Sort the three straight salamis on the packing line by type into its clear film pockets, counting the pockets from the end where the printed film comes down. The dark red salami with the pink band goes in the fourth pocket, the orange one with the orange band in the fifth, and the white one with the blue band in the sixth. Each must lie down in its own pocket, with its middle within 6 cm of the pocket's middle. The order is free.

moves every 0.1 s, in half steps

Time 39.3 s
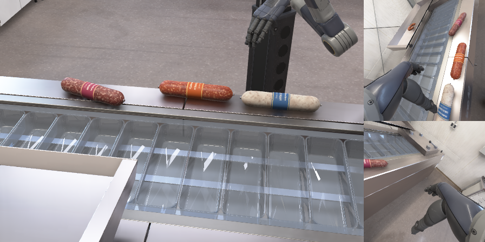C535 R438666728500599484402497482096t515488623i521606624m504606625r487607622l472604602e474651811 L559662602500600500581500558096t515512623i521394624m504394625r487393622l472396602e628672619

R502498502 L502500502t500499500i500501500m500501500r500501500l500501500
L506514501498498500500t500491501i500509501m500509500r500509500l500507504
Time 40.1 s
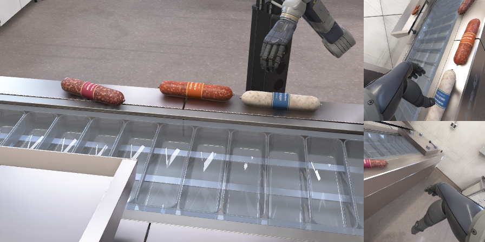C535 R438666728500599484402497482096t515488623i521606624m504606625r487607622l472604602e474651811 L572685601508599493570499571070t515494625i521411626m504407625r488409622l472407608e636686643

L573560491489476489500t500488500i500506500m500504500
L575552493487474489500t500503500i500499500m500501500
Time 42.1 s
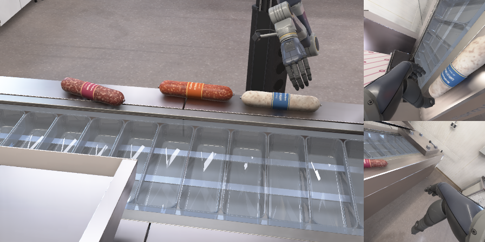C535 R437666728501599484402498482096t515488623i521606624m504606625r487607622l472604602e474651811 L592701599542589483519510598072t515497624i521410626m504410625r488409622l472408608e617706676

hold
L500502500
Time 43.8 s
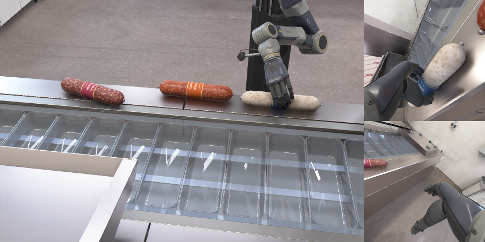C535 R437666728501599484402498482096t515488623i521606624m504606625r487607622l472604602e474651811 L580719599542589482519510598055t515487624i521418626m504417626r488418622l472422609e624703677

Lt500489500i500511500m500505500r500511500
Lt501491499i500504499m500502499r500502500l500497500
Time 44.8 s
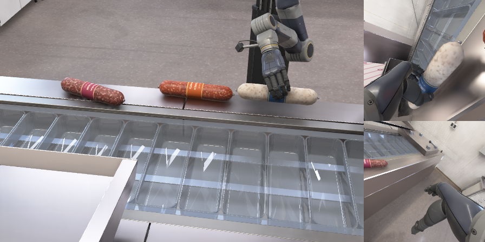C535 R438666728500599484402497482096t515488623i521606624m504606625r487607622l472604602e474651811 L574708595541589479528510596050t518484625i520420626m503419625r487425621l472423609e611709673

L452454473498524498500
L456468474498524498500
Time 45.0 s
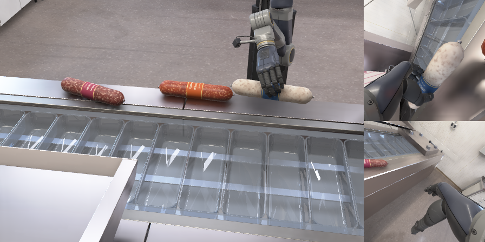C535 R437666728501599484402498482096t515488623i521606624m504606625r487607622l472604602e474651811 L569704592540588475537510593050t518484625i520420626m503419625r487425621l472423609e593713674

L453474471498524498500t499457485
L439474462498528498500e361484498
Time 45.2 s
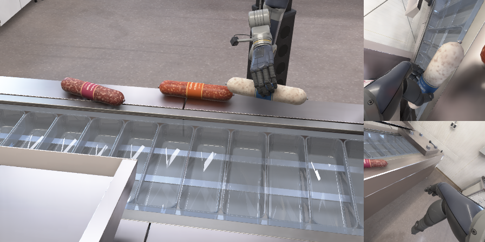C535 R437666728500599484402497482096t515488623i521606624m504606625r487607622l472604602e474651811 L563702588538588471545509589050t517484625i520420626m503419625r487425621l472423609e576713677

L426472452496534498500e386476477
L423474448496536498500e402474470
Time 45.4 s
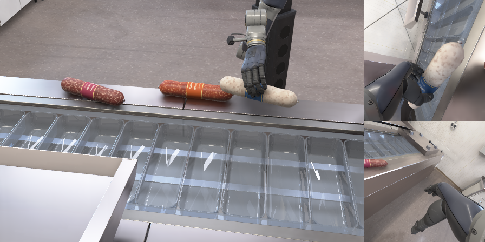C535 R437666728500599484402497482096t515488623i521606624m504606625r487607622l472604602e474651811 L554699582535587466557510582050t517484625i520420626m503419626r487425621l472423609e563710674

L421480448496536498500e423472466
L421484450496536498500e441472466
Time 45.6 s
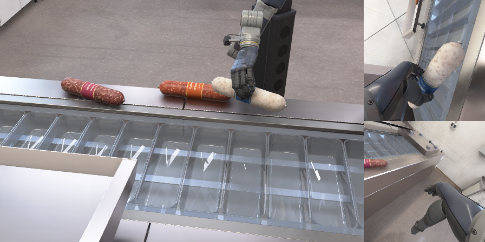C535 R437666728501599484402498482096t515488623i521606624m504606625r487607622l472604602e474651811 L545698576531586460567510573050t517484625i520420626m503419626r487425621l472423609e554707670

R504498502 L421490450496536498500e451474465
L421494450498536498500t499457484e458474462
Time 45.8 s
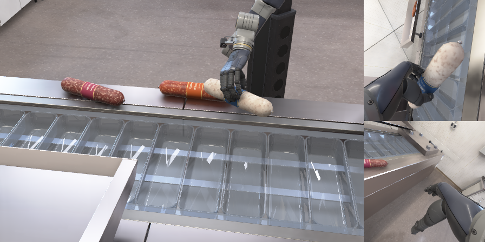C535 R437666728501599484402498482096t515488623i521606624m504606625r487607622l472604602e475651811 L536697570527586456577509564050t517484625i520420626m503419626r487425621l472423609e548704666

L421498450498536500500e464474458
L421502450498536500500e470474459
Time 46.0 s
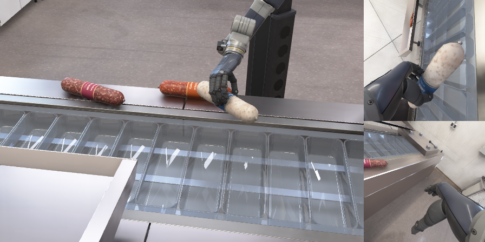C535 R437666728501599484402498482096t515488623i521606624m504606625r487607622l472604602e475651811 L527697563521585452585509553050t516484624i520420626m503419626r487424621l472423609e544700661

L421504450498536498500e474474457
L420508452498536498500e478472456
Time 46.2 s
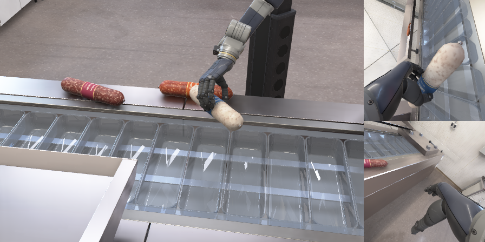C535 R437666728501599484402498482096t515488623i521606624m504606625r487607622l472604602e475651811 L518698557516585449591507541050t516484624i520420626m503419626r487424621l472423609e541697656

L420512452498536500500e480470454
L420516452498536500500e485468452
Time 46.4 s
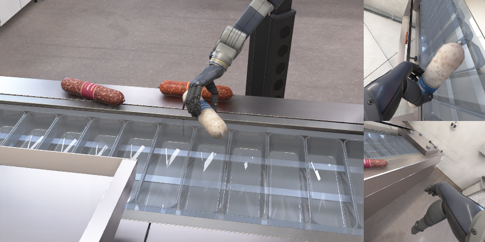C535 R437666728501599484402497482096t515488623i521606624m504606625r487607622l472604602e475651811 L509700551509584447596507528050t516484624i520420626m503419626r487424621l472423609e538694651

L422520452498536500500t499457485i500525495e487466448
L424526454498536500500e491466445
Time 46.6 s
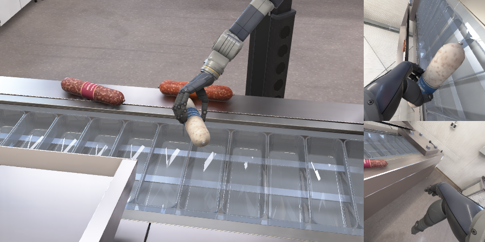C535 R437666728501599484402498482096t515488623i521606624m504606625r487607622l472604602e475651812 L500703545503584446599506515050t515484624i521420626m504419626r487424621l472423609e537690645

L428532457498536500500e498464441
L434538459498536498500e504460440
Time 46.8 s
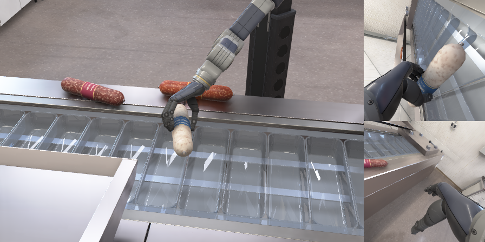C535 R437666728501599484402498482096t515488623i521606624m504606625r487607622l472604602e475651812 L492707540497584445600505501050t514484624i521420626m504419626r487424621l472423609e536686638

L447540467498534500500t500458485i500524495m501515496e508460442
L464536480498526500500
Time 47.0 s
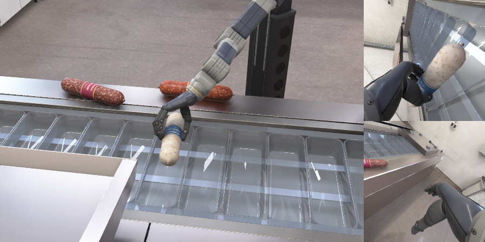C535 R437666728501599484402498482096t515488623i521606624m504606625r487607622l472604602e475651812 L486712536491583445599504489050t514484624i522420626m504419626r488424621l472423609e537681632

L480526494500518500500t500459486i499523495
L492510503
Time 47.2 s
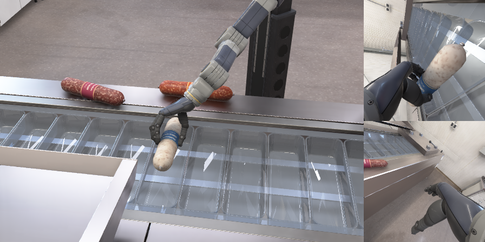C535 R437666728501599484402498482096t515488623i521606624m504606625r487607622l472604602e475651812 L484715535489583446599503484050t514484624i521420626m504419626r488424621l472423609e538679628

L497498506500502502500
hold
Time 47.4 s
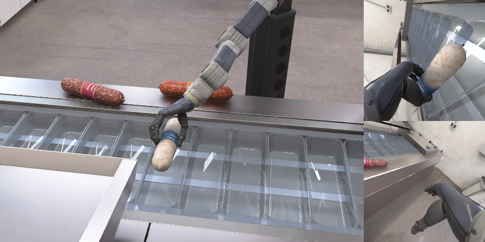C535 R438666728501599484402498482096t515488623i521606624m504606625r487607622l472604602e475651812 L484715535488583446599503484050t514484624i521420626m504419626r488424621l472423609e538679628

hold
Lt501458485
hold
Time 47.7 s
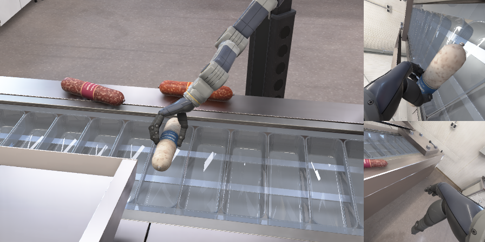C535 R437666728501599484402498482096t515488623i521606624m504606625r487607622l472604602e475651812 L484715535488583446599504484050t514484624i521420626m504419626r488424621l472423609e538679628

hold
L502494504
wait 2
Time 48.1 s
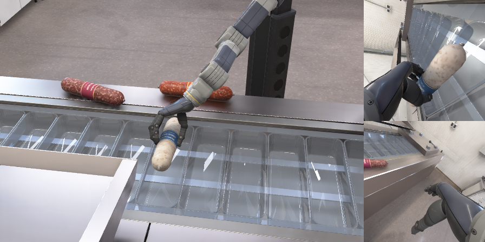C535 R437666728501599484402498482096t515488623i521606624m504606625r487607622l472604602e475651812 L484715535488583446599504484050t514484624i521420626m504419626r488424621l472423609e538679628

L504516504t502458485i499524495r500505499
L504538504498500502500
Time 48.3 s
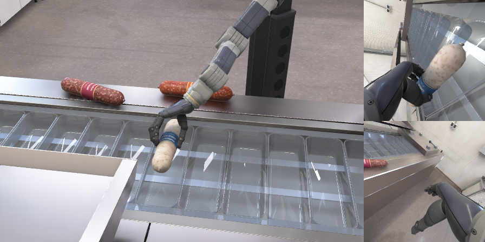C535 R437666728501599484402498482096t515488623i521606624m504606625r487607622l472604602e475651812 L484718536488583446599504483050t514484624i521420626m504419626r487424621l472423609e539680628

L506546503
L504544502498500502500
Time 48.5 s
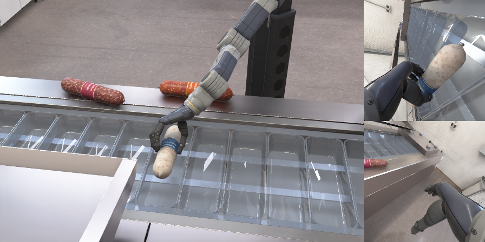C535 R437666728501599484402498482096t515488623i521606624m504606625r487607622l472604602e475651812 L484724535487583445599504484050t514484624i521420626m504419626r487424621l472423609e540681629

L504544502
L504544504498500500500
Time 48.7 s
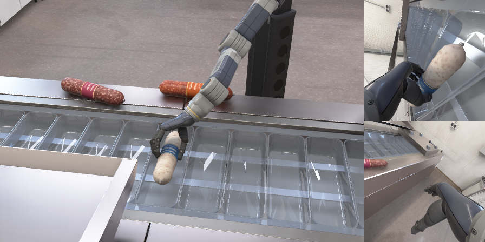C535 R437666728501599484402498482096t515488623i521606624m504606625r487607622l472604602e475651812 L484730535487582445599504484050t514484624i521420626m504419626r487424621l472423609e541683629

L502538502
L502538504
